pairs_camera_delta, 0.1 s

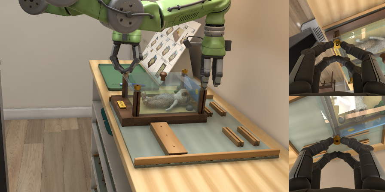R 204 -41 1079, -2 94 34, 3 -34 94, 13, tips 18 -14 146, 18 15 146, -18 5 142, -18 -5 142. L -64 -88 1155, -7 95 29, 99 10 -10, 13, tips 19 15 146, 18 -14 146, -18 -6 142, -18 4 142. Base. Camera 455, 7 -94 -34

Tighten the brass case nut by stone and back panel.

R: position x=+0 y=+0 z=+0 rotation rx=+0.1 ry=-1.4 rz=-0.4 grip=-13 thumb thumb_x=+0 thumb_y=+25 thumb_z=-13 index index_x=-1 index_y=-34 index_z=-19 middle middle_x=+0 middle_y=-23 middle_z=-14 ring ring_x=+0 ring_y=+23 ring_z=-15 | L: position x=+0 y=+1 z=+0 rotation rx=+0.3 ry=-1.7 rz=-0.7 grip=-13 thumb thumb_x=+0 thumb_y=-28 thumb_z=-16 index index_x=+1 index_y=+42 index_z=-27 middle middle_x=+0 middle_y=+30 middle_z=-21 ring ring_x=+0 ring_y=-30 ring_z=-21 | base forward=+0 left=+0 turn_left=+0.0
